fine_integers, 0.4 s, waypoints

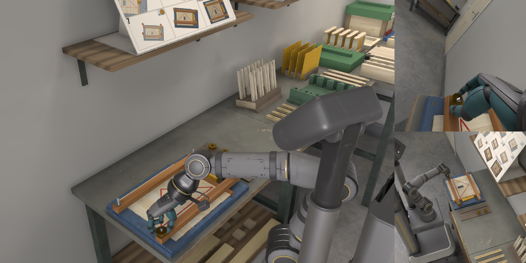R 317 204 60, 0 0 -100, 57 82 0, 11, tips 12 23 104, 13 56 105, 6 37 56. Base. Camera -221 674 807, 56 -64 -53, -75 -66 -1
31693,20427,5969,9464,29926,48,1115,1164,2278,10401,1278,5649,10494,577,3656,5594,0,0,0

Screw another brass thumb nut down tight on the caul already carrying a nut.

31642,20395,6042,18811,25175,86,58,1727,5806,8701,1965,2176,8705,579,3762,5268,4,-2,-1
